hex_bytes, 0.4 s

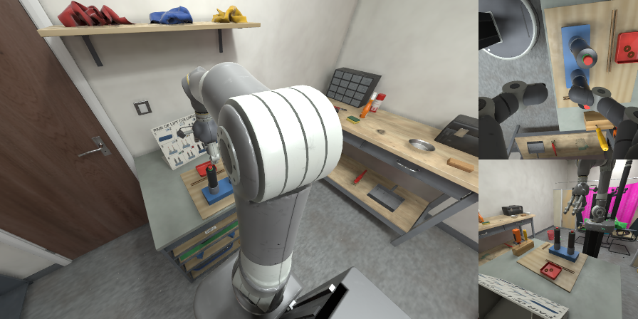R -117 439 496, 0 100 0, -41 0 91, 24, tips 0 -25 158, 30 124 157, 0 23 160, -30 123 158. Camera 1657, 0 68 74, 100 0 0

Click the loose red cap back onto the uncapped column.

done
